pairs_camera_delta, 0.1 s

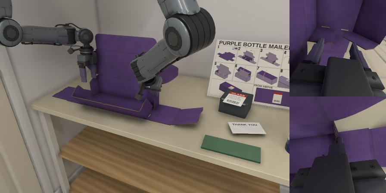R 50 -17 1034, 26 43 86, 92 16 -36, 2. L -285 -97 1141, -1 92 39, -43 35 -83, 67. Base. Camera 567, -3 -88 -47

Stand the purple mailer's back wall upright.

R: position x=-1 y=+9 z=+0 rotation rx=-2.2 ry=-0.2 rz=+0.6 grip=+30 | L: position x=-1 y=+7 z=+2 rotation rx=-0.9 ry=-0.3 rz=+0.3 grip=+1 | base forward=+0 left=+0 turn_left=+0.0
